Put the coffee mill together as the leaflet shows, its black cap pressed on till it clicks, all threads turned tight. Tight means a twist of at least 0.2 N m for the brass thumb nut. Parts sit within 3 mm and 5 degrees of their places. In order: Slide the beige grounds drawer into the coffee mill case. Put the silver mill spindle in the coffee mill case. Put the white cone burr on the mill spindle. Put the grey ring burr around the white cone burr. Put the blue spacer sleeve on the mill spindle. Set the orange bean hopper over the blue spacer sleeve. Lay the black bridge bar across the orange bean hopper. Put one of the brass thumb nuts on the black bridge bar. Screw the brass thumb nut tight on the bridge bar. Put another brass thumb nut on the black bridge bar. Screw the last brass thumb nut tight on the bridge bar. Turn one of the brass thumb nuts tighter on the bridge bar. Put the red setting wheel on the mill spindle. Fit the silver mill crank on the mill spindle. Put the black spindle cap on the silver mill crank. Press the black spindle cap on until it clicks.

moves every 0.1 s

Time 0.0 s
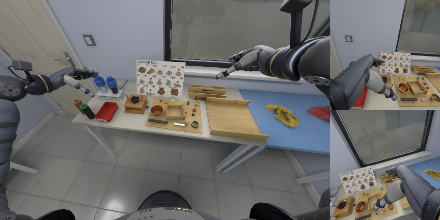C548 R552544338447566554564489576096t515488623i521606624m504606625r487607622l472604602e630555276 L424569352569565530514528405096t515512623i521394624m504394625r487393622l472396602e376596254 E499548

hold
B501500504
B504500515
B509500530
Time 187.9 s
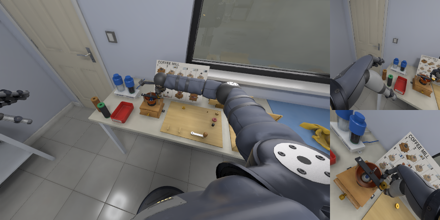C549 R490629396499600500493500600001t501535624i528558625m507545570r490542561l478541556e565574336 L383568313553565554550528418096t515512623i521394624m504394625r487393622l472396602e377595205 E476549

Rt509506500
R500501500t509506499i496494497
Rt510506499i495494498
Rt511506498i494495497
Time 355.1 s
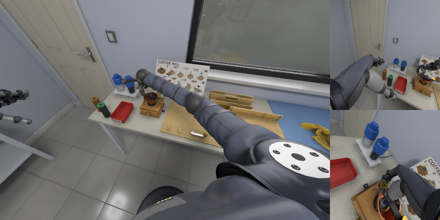C549 R461629403500600500476500597014t508532623i525559625m507563626r490543556l478542551e534585332 L383568313553565554550528418096t515512623i521394624m504394625r487393622l472396602e377595205 E476549

R502499501500519500500t514530487m499481491
R502500500500519500500
R501499499500516500500t516531487
hold
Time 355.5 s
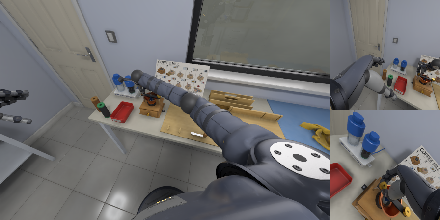C549 R461629403499600501499499600014t507532623i525560625m507563626r490543556l478542551e529583332 L383568313553565554550528418096t515512623i521394624m504394625r487393622l472396602e377595204 E476549

Rt518531486i496484493
R501499499
hold
Rt520531485i496483493m498481490
hold
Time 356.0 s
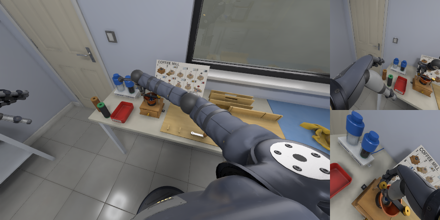C549 R461629404500600501499499600014t508532623i525560625m507563626r490543556l478542551e528583332 L383568313553565554550528418096t515512623i521394624m504394625r487393622l472396602e377595204 E476549

hold
Rt520532485i495482493
Rt512519494i497490496m498489495
Rt500502500i499499500m500499500
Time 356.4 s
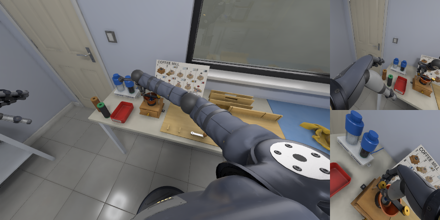C549 R461629404500600501499499600014t511531623i526561626m507560624r490543556l478542551e528583332 L383568313553565554550528418096t515512623i521394624m504394625r487393622l472396602e376595204 E476549

R497499499500501500500t498499499i500500499m501504501
Rt498497500i500501500m501505501
Rt500497499i500502499m501505500
Rt502494501i500507500m500507500r500499502l500499501
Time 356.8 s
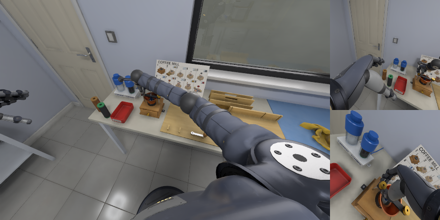C549 R461629404500600501500499600021t508528623i526563625m508566626r490543556l478542551e528583332 L383568313553565554550528418096t515512623i521394624m504394625r487393622l472396602e377595205 E476549

Rt505490501i499511500m499511500r500499504l500498504
Rt505492501i498509500m498507500r500497504l501497504
Rt504496501r500499506l501498505
Rm499499500r500499503
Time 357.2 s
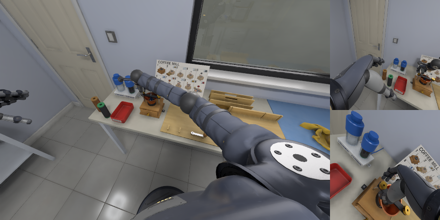C549 R461629404500600501500499600039t514520624i525573625m507574625r490540560l478539555e528583332 L383568313553565554550528418096t515512623i521394624m504394625r487393622l472396602e377595205 E476549

Ri499500500r500500503
Rr500500502l500500502
Rr500500502
Rr500500502
Rr500500502l501500502
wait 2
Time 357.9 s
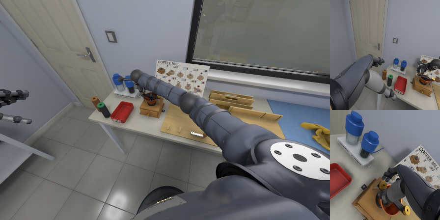C549 R461629404500600501500499600038t514520625i524573625m506573626r490540566l479539559e528583332 L383568313553565554550528418096t515512623i521394624m504394625r487393622l472396602e377595205 E476549

R501500500500492500500
R501500500500485500500
R501500500500482500500
R500500500500481500500
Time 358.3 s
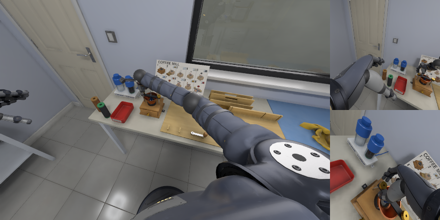C549 R461629403500600501482499598038t514520625i524573625m506573626r490540566l479539560e532584332 L383568313553565554550528418096t515512623i521394624m504394625r487393622l472396602e377595205 E476549

R501500500500482500500
R500500500500482500500
R500500500500482500500
R500500500500482500500
